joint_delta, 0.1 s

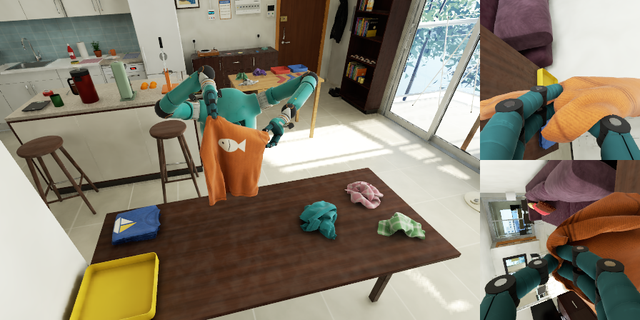R joints 128 56 -53 84 55 -88 -130, 667 -143 567, 91 -1 -42, -42 -1 -91, 0, tips 0 -10 146, 12 4 147, -12 4 146. L joints 145 73 -118 104 43 -1 -126, 643 64 404, 67 -70 -26, -12 -45 89, 0, tips 0 8 147, 12 -5 148, -12 -5 148. Torso joints 422. Base. Camera 1512 -203 959, -81 14 -58, 20 98 -5

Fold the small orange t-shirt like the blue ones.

R492520508510513496490500t500512494i500490495m500491496 L569479421491559533564500t500486493i500511495m500511495 B500500500
